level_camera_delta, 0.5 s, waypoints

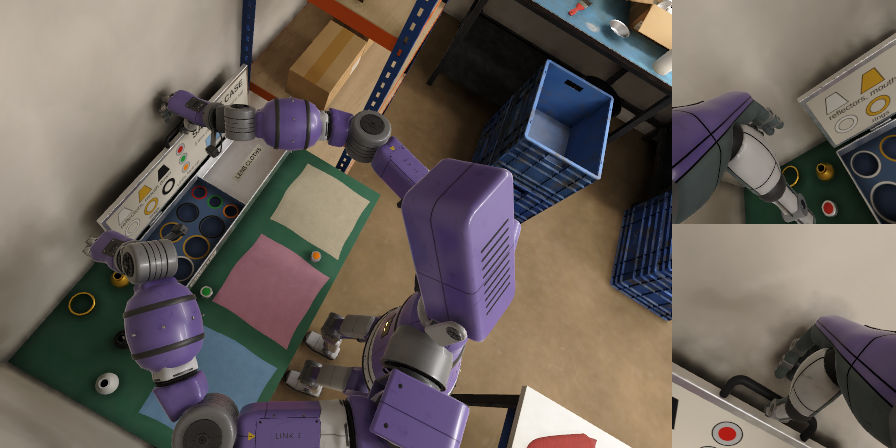R -189 887 617, -37 91 20, -80 -42 42, 31, tips 15 20 126, 21 62 125, 4 70 126, -13 63 122. L -231 893 262, 0 100 0, 90 0 -44, 96, tips 15 12 123, 21 -106 124, 4 -106 125, -13 -107 122. Base. Camera 1175, 23 89 39, 97 -25 0

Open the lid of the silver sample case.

R501496499500500499491t500509499i500500500m500498500r500500500 L499501500 B500500500
